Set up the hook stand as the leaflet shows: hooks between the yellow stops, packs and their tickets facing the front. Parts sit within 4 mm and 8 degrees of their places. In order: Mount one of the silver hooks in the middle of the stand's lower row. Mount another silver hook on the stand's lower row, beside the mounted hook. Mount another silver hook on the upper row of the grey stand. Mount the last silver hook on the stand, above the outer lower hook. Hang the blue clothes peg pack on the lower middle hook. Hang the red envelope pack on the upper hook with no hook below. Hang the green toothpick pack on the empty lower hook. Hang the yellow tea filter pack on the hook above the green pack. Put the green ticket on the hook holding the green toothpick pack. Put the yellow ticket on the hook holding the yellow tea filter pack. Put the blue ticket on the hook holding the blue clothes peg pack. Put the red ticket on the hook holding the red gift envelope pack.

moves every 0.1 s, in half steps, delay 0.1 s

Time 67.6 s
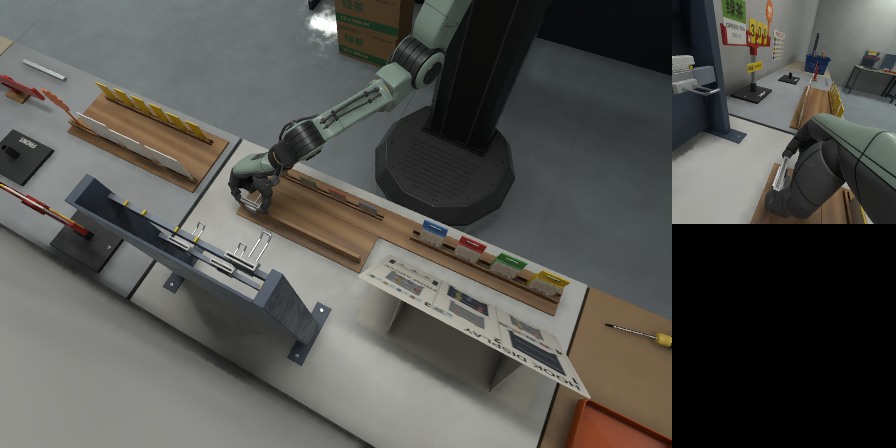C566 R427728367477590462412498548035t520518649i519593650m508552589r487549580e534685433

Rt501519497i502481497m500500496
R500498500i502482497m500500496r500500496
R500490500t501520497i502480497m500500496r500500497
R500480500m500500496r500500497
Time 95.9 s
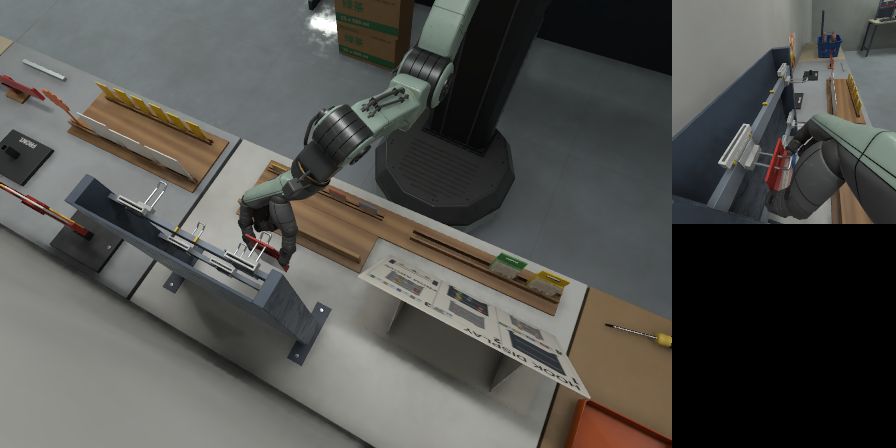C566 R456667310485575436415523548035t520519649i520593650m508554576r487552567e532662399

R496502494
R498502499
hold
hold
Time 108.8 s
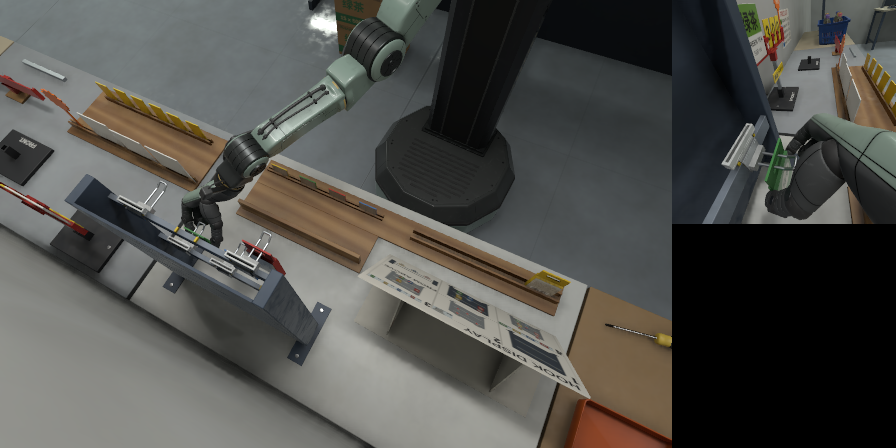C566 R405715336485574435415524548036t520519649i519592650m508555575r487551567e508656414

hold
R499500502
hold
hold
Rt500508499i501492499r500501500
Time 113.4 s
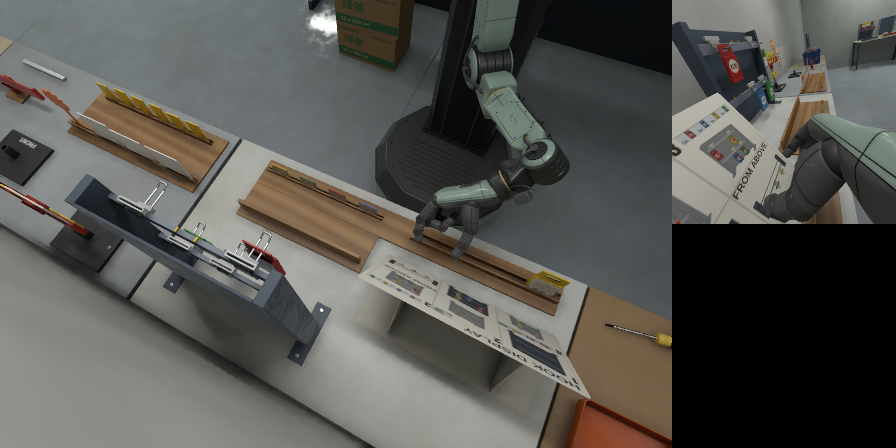C566 R542709327468568435413505549043t519513649i519598650m508553589r487549579e578694434

R604496481
R604498481501500503500
R604496481500500504500
R604496481500500504500
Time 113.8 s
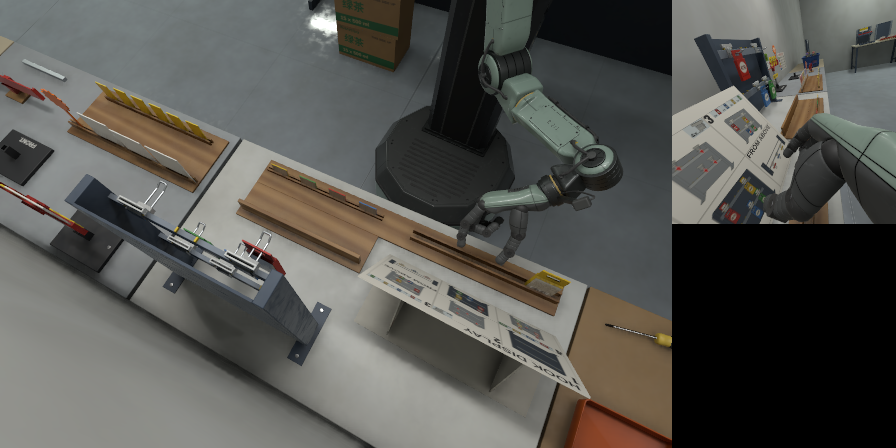C566 R565708323465567435413502548043t519513649i519598650m508553589r487549579e586690428

R604498481501498503500
R602502482501498503500
R596508484499500502500
R587512484
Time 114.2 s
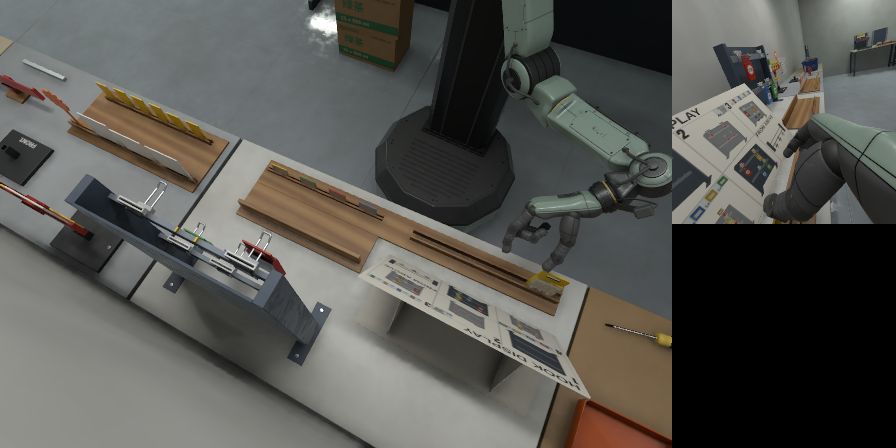C566 R590708318463566435413498548043t519513649i519598650m508553589r487549579e601682418

R568514488
R543510494
R521506497
hold
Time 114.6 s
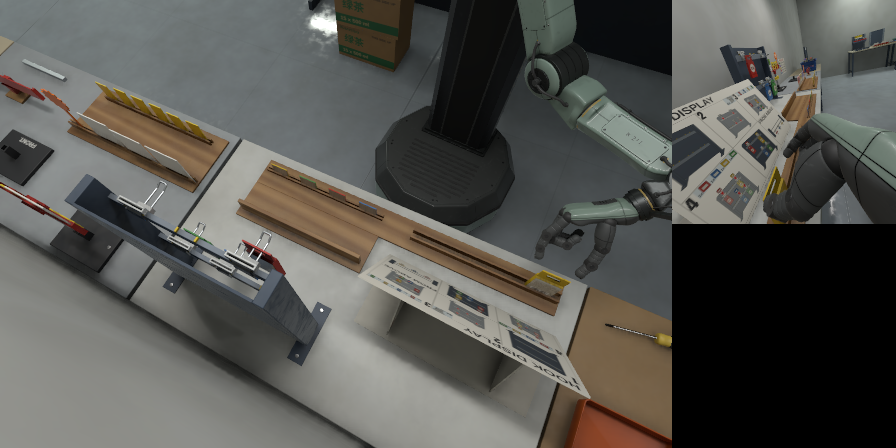C566 R602710316462565434413498549043t519513649i519598650m508553589r487549579e606678414

hold
R500502500
R499510497t500498500i500502500
R496522494503500499500
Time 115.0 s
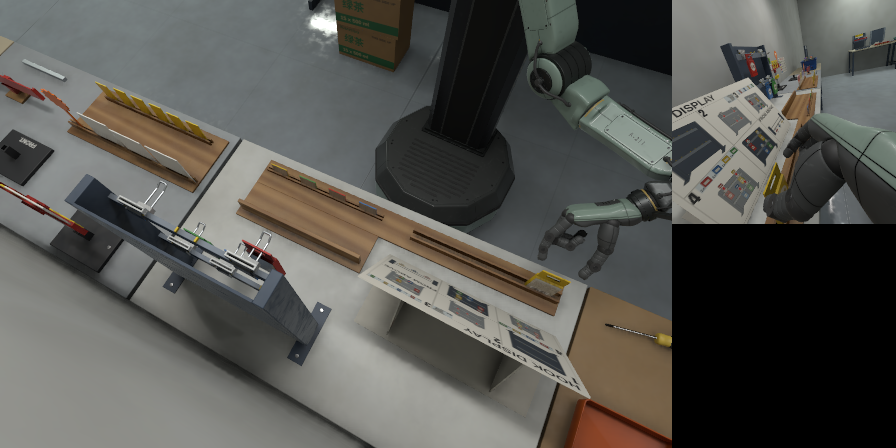C566 R603711316463566434413499548043t519513649i519599650m508553589r487549579e607677413

R492538489505500498500
R490548484505500498500
R489554481506498496500
R491554482506498496500
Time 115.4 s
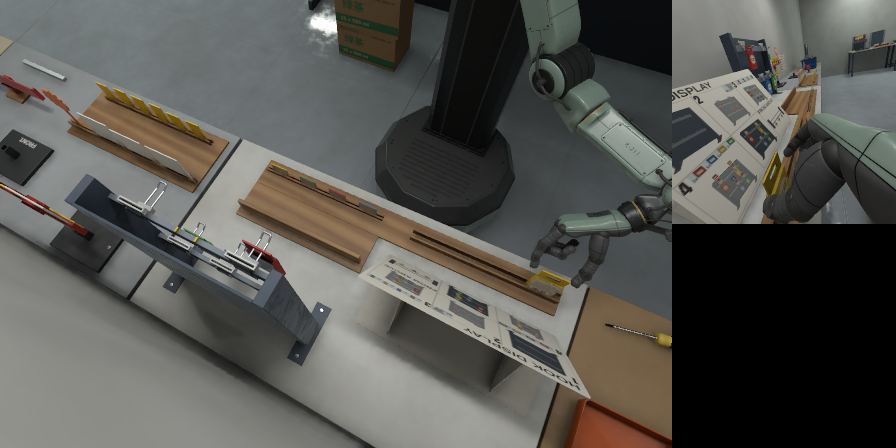C566 R602720313463568437413498548045t519512649i519600650m508553589r487549579e607675411

R493542488504500497500
R495526491504500497500
R497512496
hold
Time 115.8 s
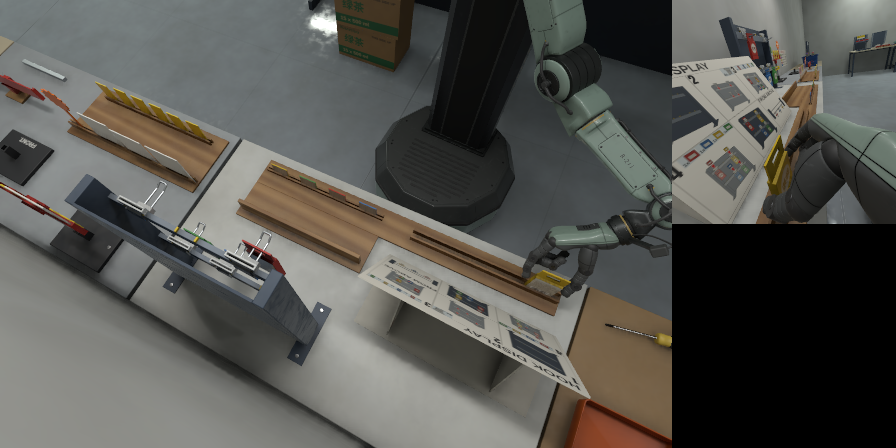C566 R600729310465571439412498548045t519512649i519600650m508553589r487549579e608672406

hold
Rt500502500i500499500
Rt500505500i500495500
hold
Rt500505500i500495500
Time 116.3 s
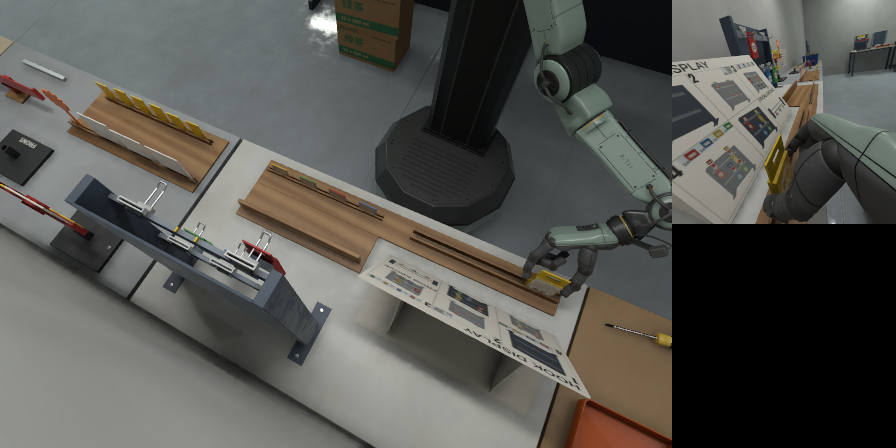C566 R600729310465571439412498548041t519515649i519597650m508553589r487549579e608672406

Rt500504500i500495500
Rt500504500i500495500
Rt500504500i500494500
Rt500502500i500497500
Rt500506499i501494499m500500498r500500498
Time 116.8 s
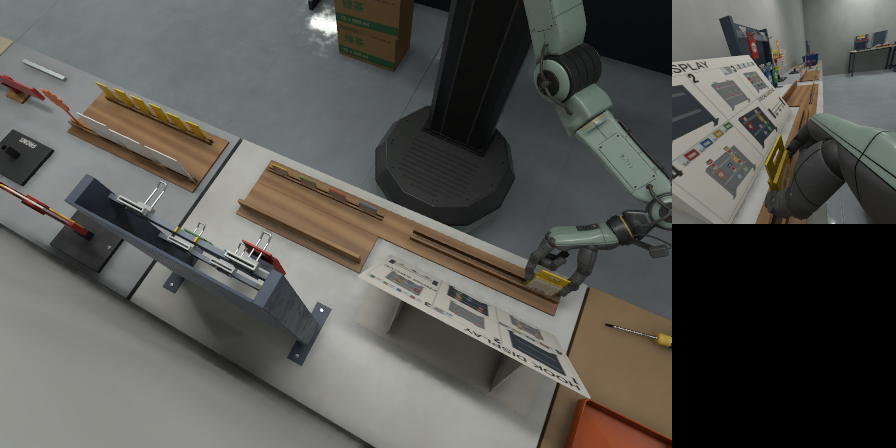C566 R600729310465571439412498548035t519518649i519592650m508553589r487549579e607672406

Rt501510499i502491499m500500496r500500496
Ri502490499
R500492500t501511499i501489499m500500496r500500496
R500484500m500500496r500500497
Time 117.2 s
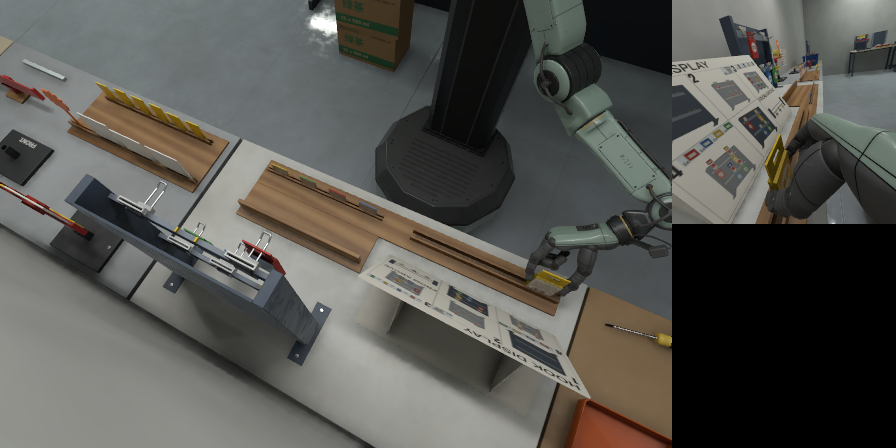C566 R600728310465571439412498548033t519519649i520591650m508553585r487549576e607672406

R500478500m500500496r500500497
R500472500m500500496r500501497
R498468499
R496466500m500500496r500501497
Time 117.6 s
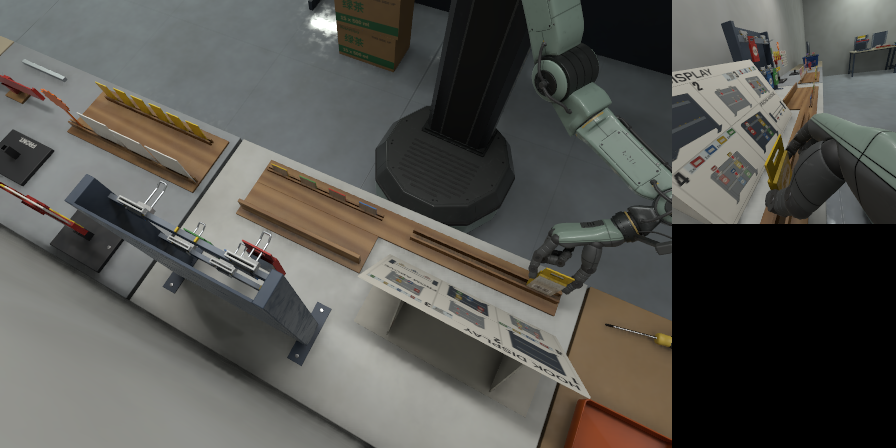C566 R600723310465571439412498548033t519519649i519591650m508553580r487549572e607673407

R479464501496500503500
R459460503494500504500m500501497r500501497
R435454507494500504500
R417452511494500504500
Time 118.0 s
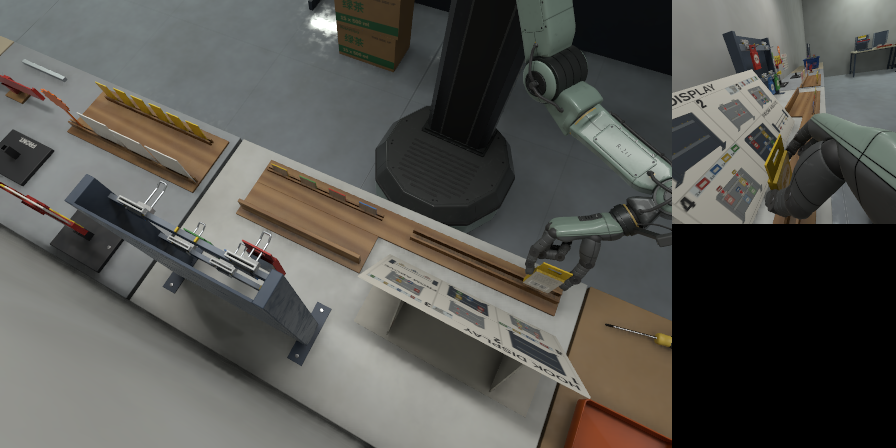C566 R594714311465569437412498548034t519519649i519591650m508553577r487550569e604676410

R407460518r499501499
R405468523
R404474525
R402476524
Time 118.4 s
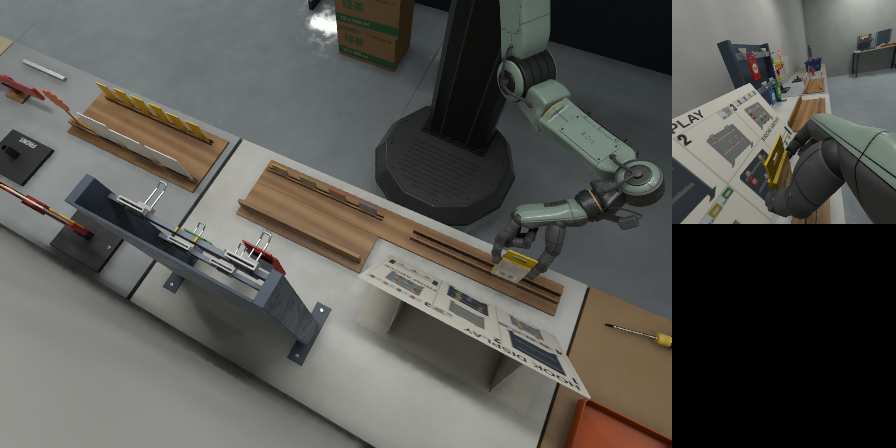C566 R574706315464568436412499547034t519519649i519591650m508554576r486551567e593684418

R402476524
R403476527
R403476527
R403476527
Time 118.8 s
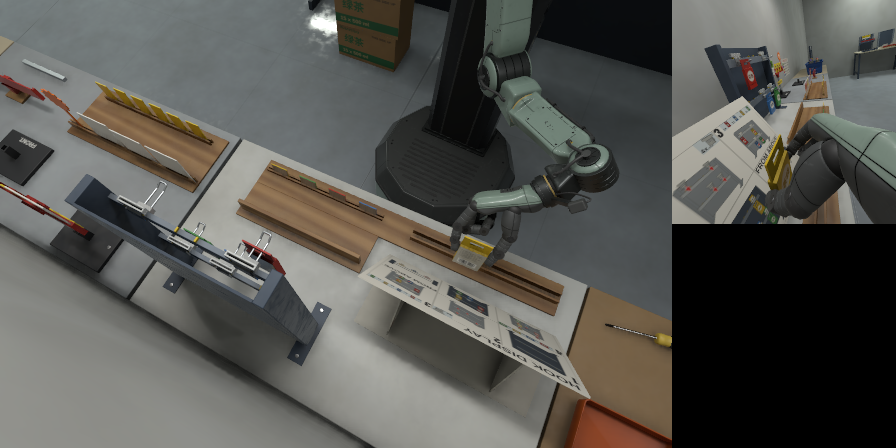C566 R550700322464568435412499547034t519519649i519591650m508554576r486551567e582691427

R404476525498502504500
R404476525
R403476527
R403474527
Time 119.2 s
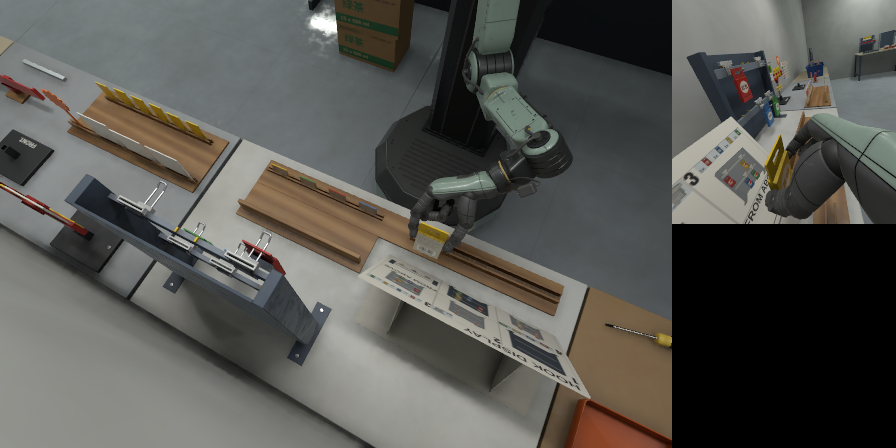C566 R531695327464567435412498548034t519519649i519591650m508554576r486551567e576693431

R403476527
R404476525
R404476525
R406474526
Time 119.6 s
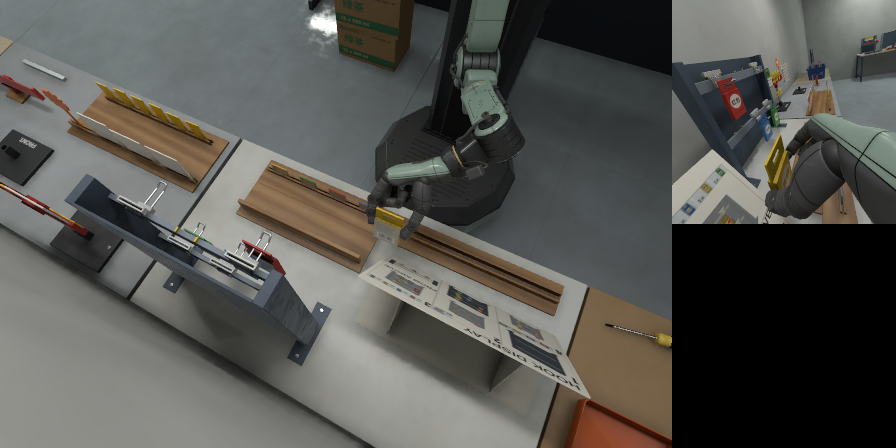C566 R510690333463567435412498548034t519519649i519591650m508554576r486551567e570694434

R405474528
R403474527
R403476527
R404476525
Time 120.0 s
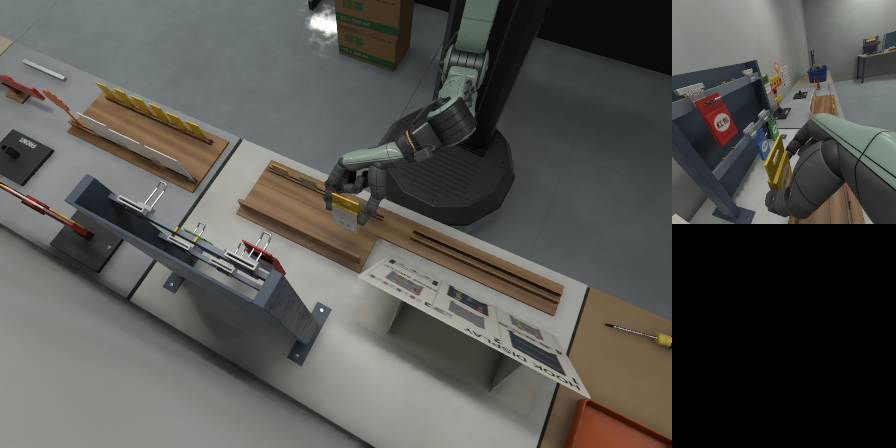C566 R486684340463567435412498548034t519519649i519591650m508554576r486551567e561693434

R404474525
R403474527
R404476525
R404476525
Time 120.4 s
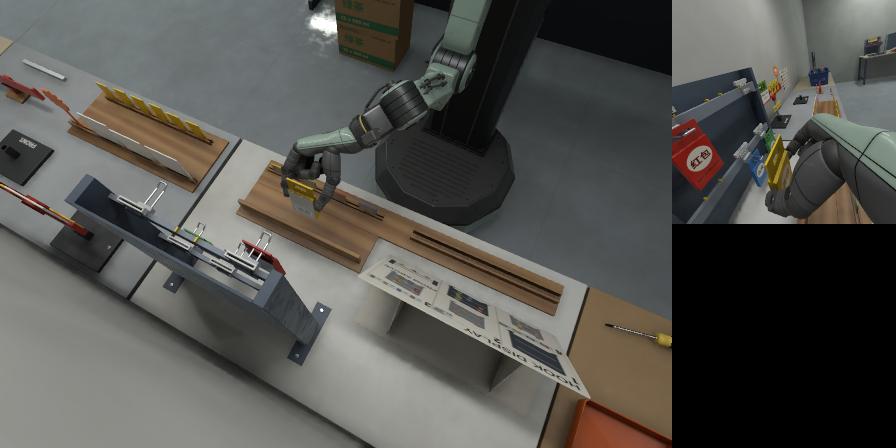C566 R464679346463567435412498548034t519519649i519591650m508554576r486551567e552691432

R404474525
R404476525
R403476522
R401474517
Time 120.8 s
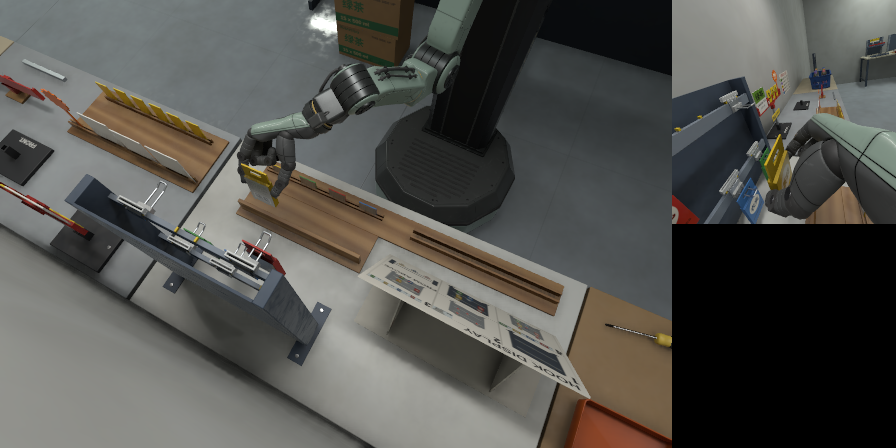C566 R443673351463567435412498548034t519519649i519591650m508554576r486551567e540686430

R401474508500502500500
R402474500503502499500
R409474492505500498500
R419478488505500498500
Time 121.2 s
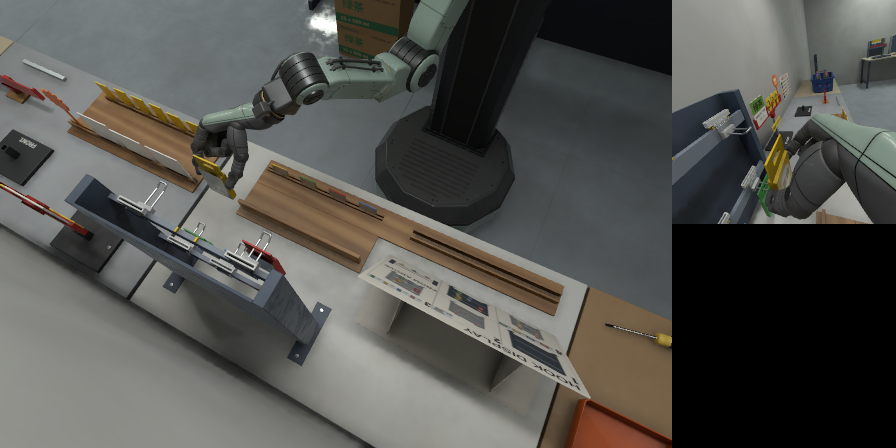C566 R421668352464569437412498548034t519519649i519591650m508554576r486551567e526677425

R443484488503502499500
R467490491503502499500
R486494491
hold
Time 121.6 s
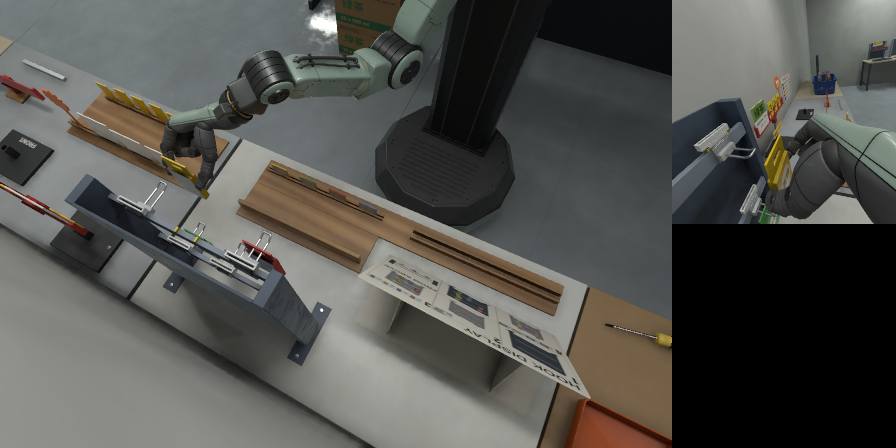C566 R412665351464570438412498548034t519519649i519591650m508554576r486551567e519672422

hold
hold
R495500491t502511499
R491500482501502498500
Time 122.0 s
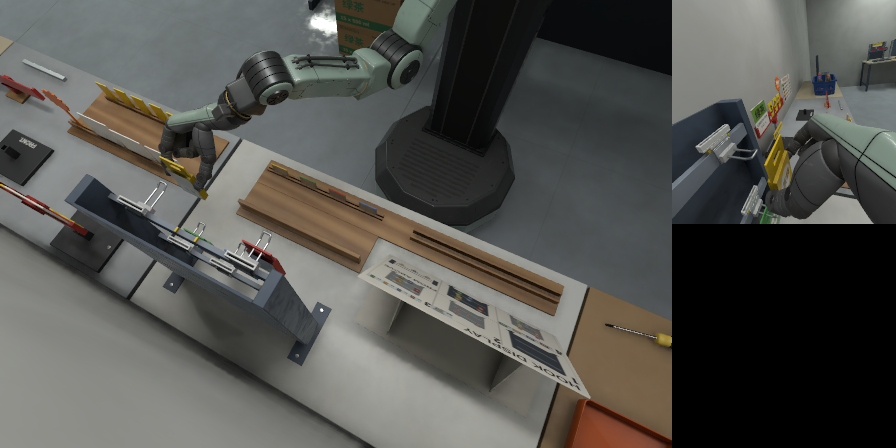C566 R412665350464570438413498548034t519519649i519591650m508554576r486551567e519671421

R486500473
R484500468
R487502472
R488502474
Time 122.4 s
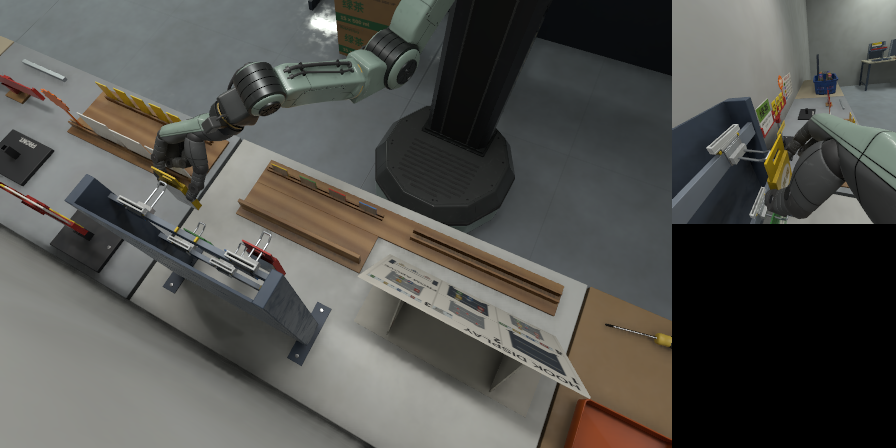C566 R409665344464571439413498549034t520519649i519591650m508554576r486551567e517667418

R489504477
R489506477
R488508479
R488504479
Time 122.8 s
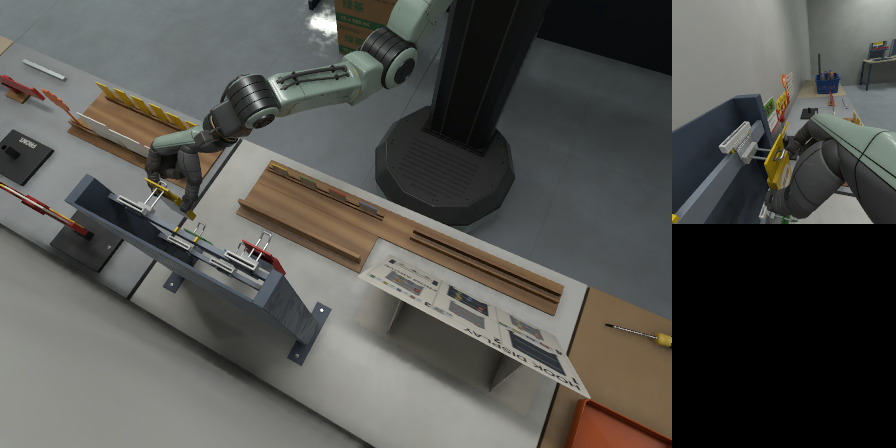C566 R406667339464571439413498549034t520519649i519591650m508554576r486551567e515663415

R491502482
R495502487
R497502492
R499502497
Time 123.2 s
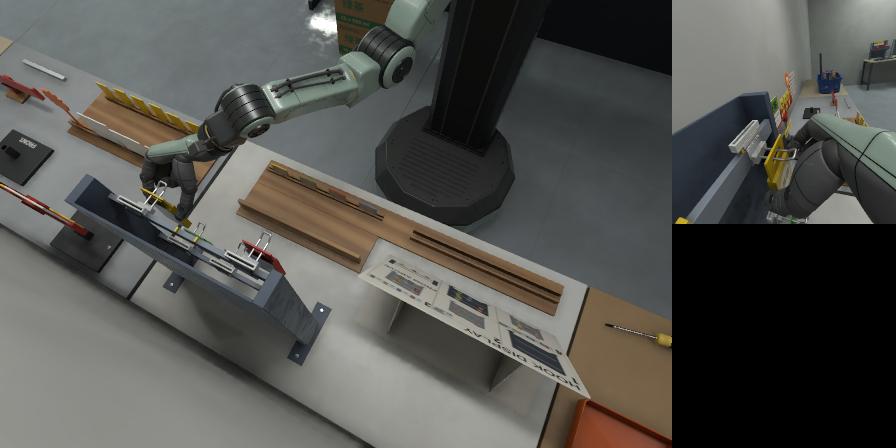C566 R405667336464571439413498549034t520519649i519591650m508554576r486551567e513660413

R500502500
hold
Rt500511498
hold
Rt500508499i501492499
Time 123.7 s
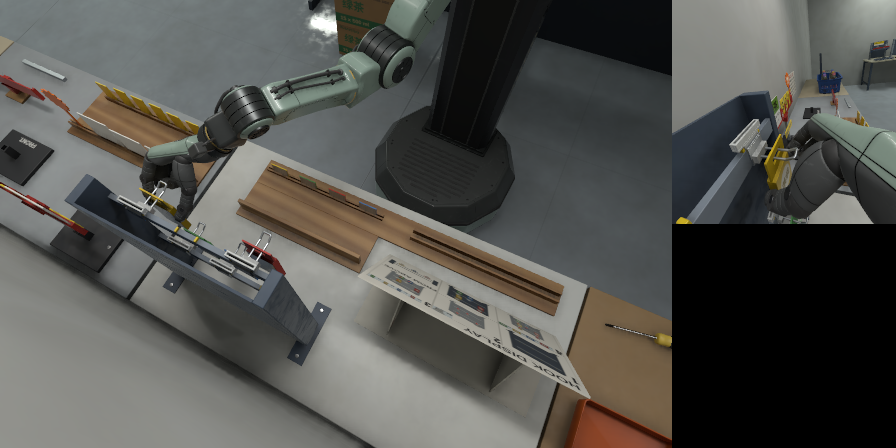C566 R404668335464571439413498549034t520519649i519591650m508554576r486551567e513660412

Rt500503500i500497500
Rt500499500i500501500
hold
Rt500499500
Ri500501500
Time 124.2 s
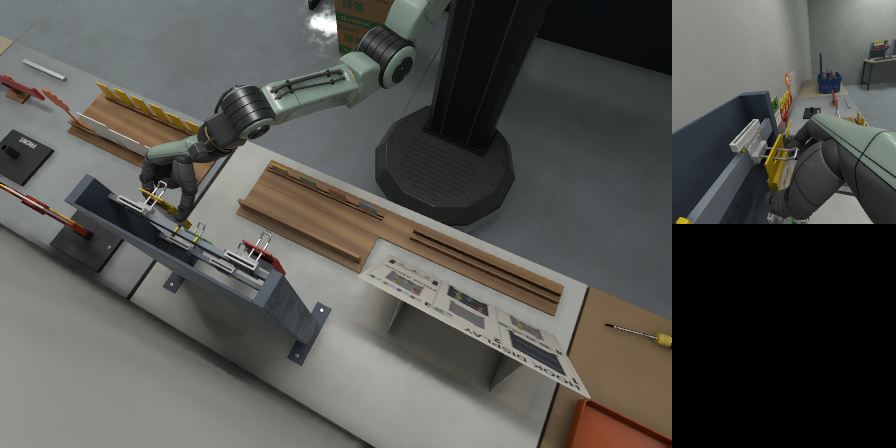C566 R404668335464571439413498549036t520518649i519593650m508554576r486551567e513660412

Rt500497500i500503500
Rt500494500i500507500m500499504r500499503
Rt500495500i500505500m500499508r500499506
Rt500498500m500498509r501499506
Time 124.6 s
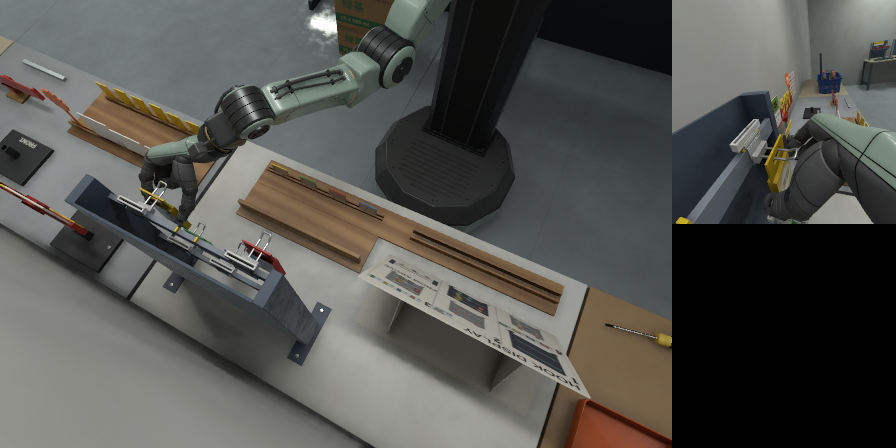C566 R404668336464571439413498549042t520514649i519597650m508553578r486551569e513660412

R502500501t500501500m500500507r501499507
R506500512m500500505r500499506
R513500524m500501504r500498505
R527500546r500499503
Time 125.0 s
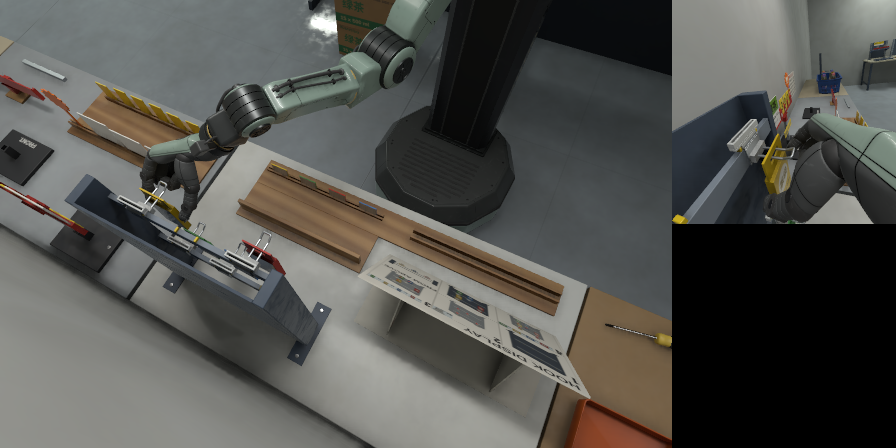C566 R406668338464571439413498549043t520514649i519599650m508552588r486549578e514662414

R540506565
R548524572497498501500
R554544568
R556564558496500503500
